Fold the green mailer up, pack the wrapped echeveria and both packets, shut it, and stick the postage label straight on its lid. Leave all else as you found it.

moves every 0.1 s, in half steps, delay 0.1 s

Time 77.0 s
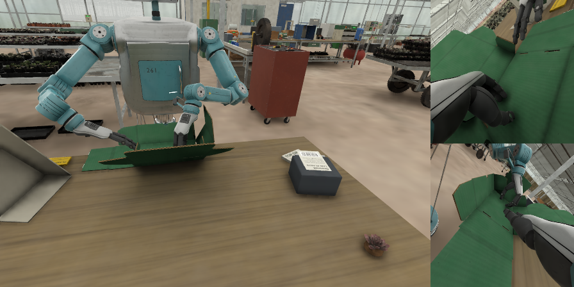C530 R403611420512599500599488507030t555604575i527643596m504653602e338570472 L469613438497600501524500597034t515479624i521430625m504429624e526580513

R414490513502510470500
R437488516500512466500i500500501
R466484526498514466500
R497482540496514465500e461504566
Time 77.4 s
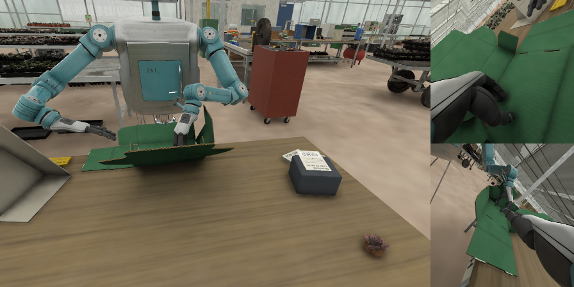C530 R389608425533594499594467499029t555604575i527644596m504653602e324569485 L469613438497600501524500597034t515479624i521430625m504429624e526580514

R516480550496514465500
R527478556496514467500
R531478556496516467500
R531480556496516465500
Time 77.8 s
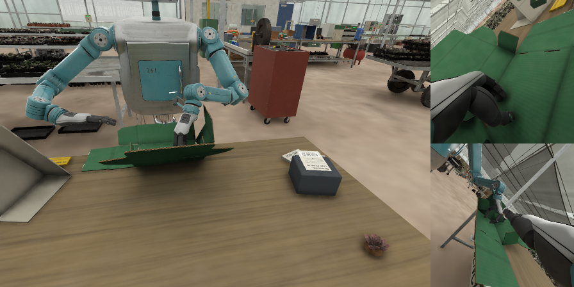C530 R393602435555583491583445491029t555604575i527643597m504653602e317571500 L469613438497600501524500597034t515479624i521430625m504429624e526580513

R529480556494514465500
R531480558494514465500
R531480556496514467500
R526484548498514471500
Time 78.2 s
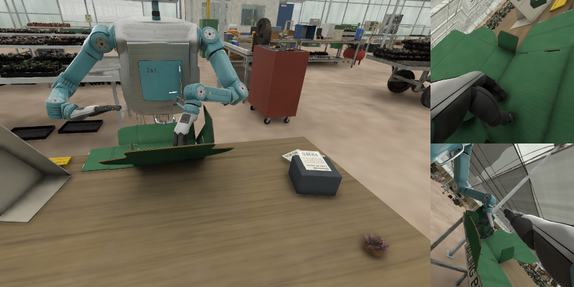C530 R400597447572567480565425485029t555604575i527643597m504653602e319578519 L469613438497600501524500597034t515479624i521430625m504429624e526580513

R520488535497510477500
R512494518498504488500
R503498504
hold
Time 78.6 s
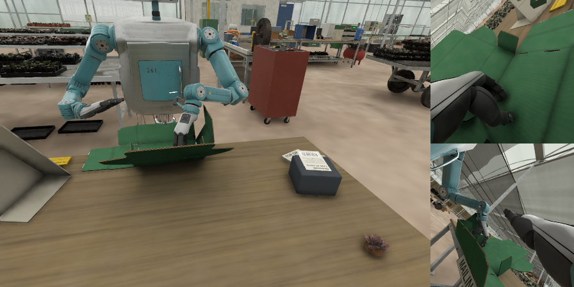C530 R403594454579556475554417483029t555604575i527643597m504653602e326583532 L469613438497600501524500597034t515479624i521430625m504429624e526580513

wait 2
Rt511492504i499495505m500498502
Rt523467520i497484515m500488511
Rt514437538i495472522m500472518
Rt480414545i495471520m500468518
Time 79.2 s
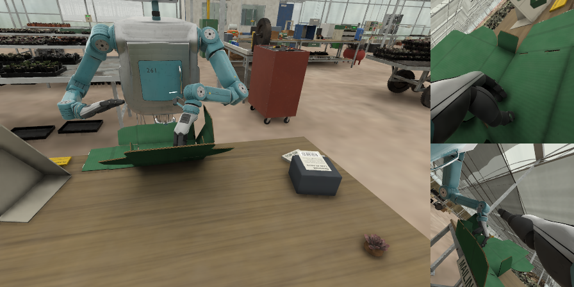C530 R403594454579556475554417483038t572587585i525634607m504646609e326583532 L469613438497600501524500597034t515479624i521430625m504429624e526580513

Rt442413531i497481512m500467513
Rt449442513i499487506m500479506
Rt465469499
Rt488488497
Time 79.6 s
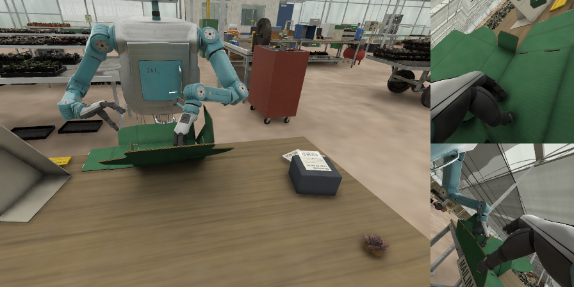C530 R403594454579556475554417483096t525496625i521606624m504609625e326583532 L469613438497600501524500597034t515479624i521430625m504429624e526580513

R504504499t493495499
R517518494t496498499
R532534490
R540542489t499500500e526522483
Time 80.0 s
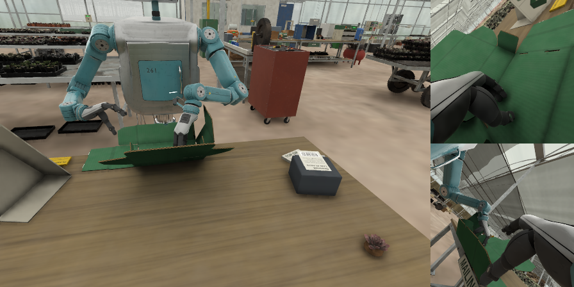C530 R405597453579556475554417483096t516487623i521603625m504607625e327584531 L469613438497600501524500597034t515479624i521430625m504429624e526580513

R542538489e526520483
R537526482e523518479
R528512473e518514470
R515492462502496502500e504504456
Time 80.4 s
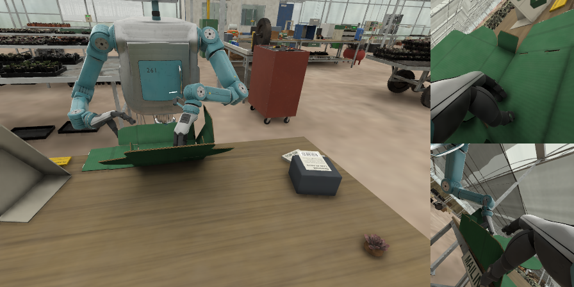C530 R414603450579556475553417483096t515488623i521603625m504607625e332588527 L469613438497600501524500597034t515479624i521430625m504429624e526580514

R510476457502492502500e493496443 Lt500497500
R516470456501488504500
R525470459501484506500
R535472466501482508500
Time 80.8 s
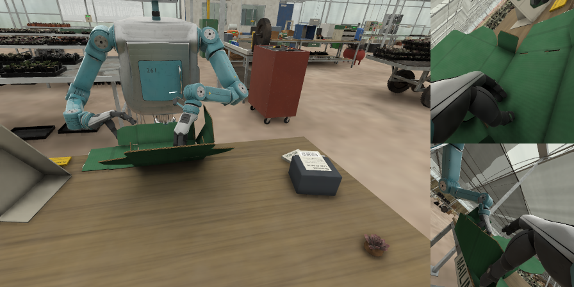C530 R417599442579558481556419486096t516487623i521603625m504607625e332588516 L469613438497600501524500597034t515479624i521430625m504429624e526580513

R542474473501482508500
R547480482501482506500t499502501
R552484488501482506500t499503501
R555490499501482506500 Lt500498500
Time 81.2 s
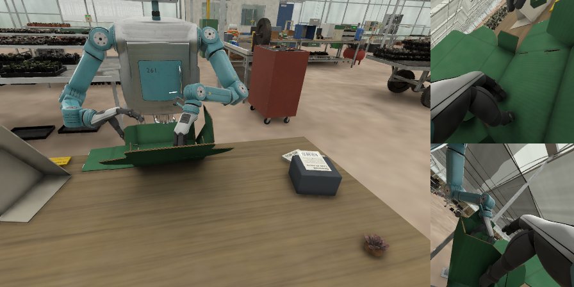C530 R426594437578562492562422494096t515486622i521603625m504607625e335587500 L469613438497600501524500597034t515479624i521430625m504429624e526580513

R554494505501482506500t499504501
R551500515499480506500
R550504520499480506500t500504501
R545510528499480504500e523498477
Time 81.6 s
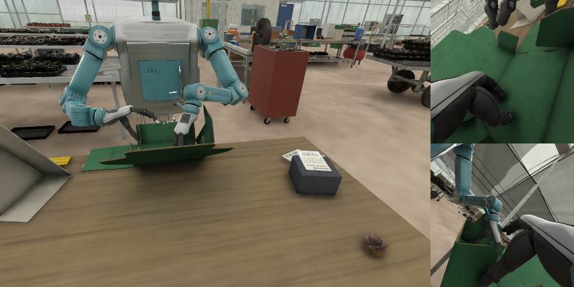C530 R437593440575566503566425503096t514488623i521603625m504607625e341586491 L469613438497600501524500597034t515479624i521430625m504429624e526580513

R538514533500482502500
R529518538500482500500
R523522539502482500500
R516522534502484500500t501501500
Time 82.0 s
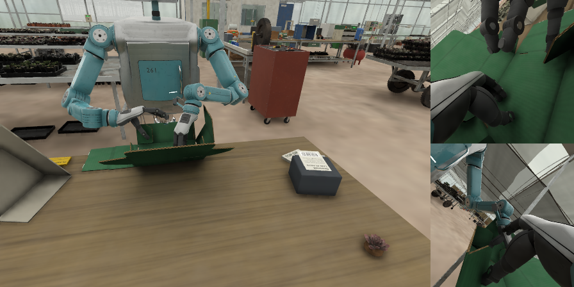C530 R444596448573567513566426512096t514489623i521604625m504607625e346586487 L469613438497600501524500597034t515479624i521430625m504429624e526580514

R511520526500488500500t501500500
R504514515t502499500
hold
R500502500t502499499
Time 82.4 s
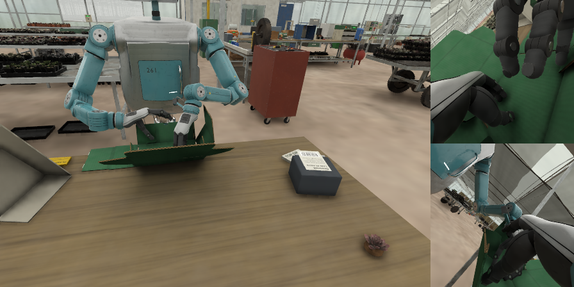C530 R446599453572567518565426517096t514490623i521604625m504607625e348588488 L469613438497600501524500597034t515479624i521430625m504429624e526580514

Rt503498499
hold
Rt503498499
R497496492502504500500t504499499
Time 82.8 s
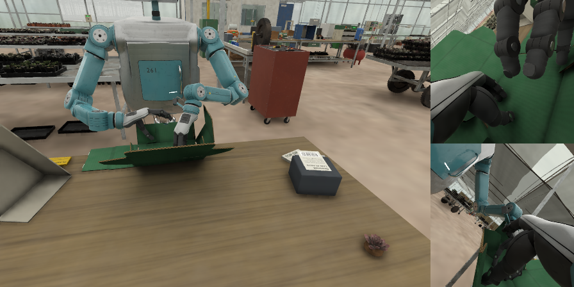C530 R446599453572567518565426517096t514490623i521604625m504607625e348588488 L469613438497600501524500597034t515479624i521430625m504429624e526580514

R489488474502510500500t504500500
R477478457500520498500t503502500
R461474443501528496500t502503501
R449476441504530497500t501503501
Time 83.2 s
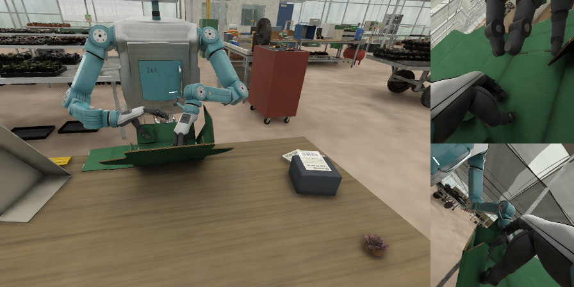C530 R442596447574567511566425510096t518490622i521604625m504607625e346587488 L469613438497600501524500597034t515479624i521430625m504429624e526580514

R445480445511528495500t499499501
R451486453521524495500t497497500
R465488461529520494500
R478490467533514494500t498498500
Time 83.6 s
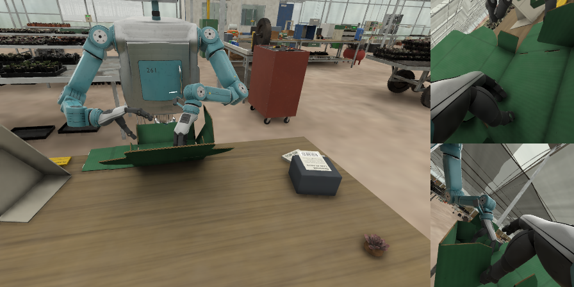C530 R432592436577563504563423489096t516489623i521604625m504607625e340585491 L469613438497600501524500597034t515479624i521430625m504429624e526580514

R482490467535512496500e489488489
R486490470535512496500e489488489
R490494470535512494500e493490491
R494496471535512494500
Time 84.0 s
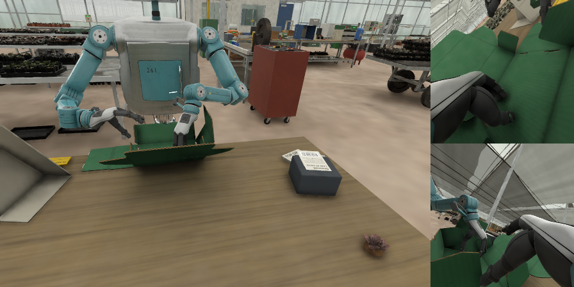C530 R428589430580559512559427464096t515488623i521604625m504607625e338583490 L469613438497600501524500597034t515479624i521430625m504429624e526580514

R497498473535512494500
R503502476535512494500
R507504477533512494500
R509504475533512496500
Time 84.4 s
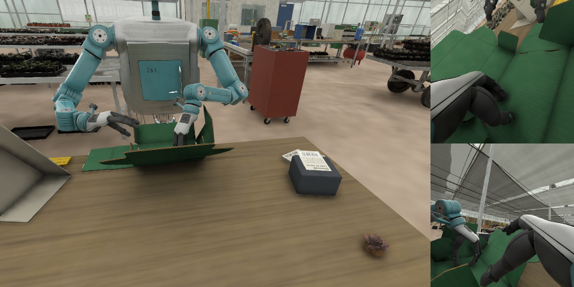C530 R428588425584551519552437442096t515488623i521604625m504607625e338582488 L469613438497600501524500597034t515479624i521430625m504429624e526580514

R509504477535512496500
R509504477535512494500
R511506477535512494500
R511506477535512496500
